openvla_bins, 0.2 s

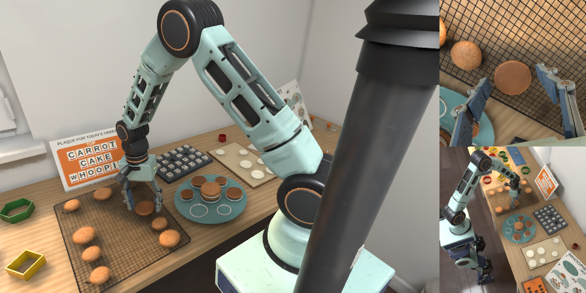R -248 191 849, -3 86 51, -100 -6 4, 80. Base. Camera 647, 3 -86 -50

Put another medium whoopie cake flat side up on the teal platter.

128 129 129 128 128 128 148 128 128 128
